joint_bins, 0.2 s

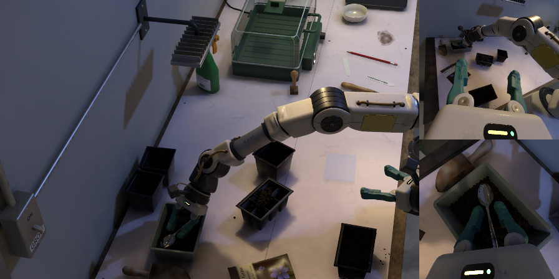R joints 27 72 -3 54 -114 -34 -101, 671 -409 44, 70 16 -70, 34 -93 12, 19. L joints -11 -12 4 140 -84 -55 -126, 353 -64 336, 28 -91 -29, -96 -29 -3, 72. Torso joints 655. Camera 1087 656 1378, -33 -66 -67, -87 49 -6

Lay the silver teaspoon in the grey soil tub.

132 120 135 136 120 130 130 67 128 129 128 129 129 128 127 255 129
